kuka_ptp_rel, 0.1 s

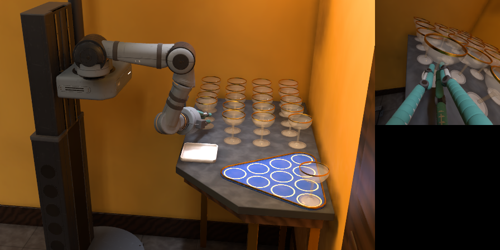R joints 70 -77 85 115 -27 -101 133, 456 149 52, 34 89 -28, 56 5 83, 15. Torso joints 820. Base. Camera 672 -1604 801, -15 90 -40, 99 17 1

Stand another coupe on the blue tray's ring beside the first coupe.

PTP_REL {A1 1.97, A2 0.67, A3 -1.16, A4 2.35, A5 0.59, A6 -0.91, A7 -0.64}
GRIP(10.3)
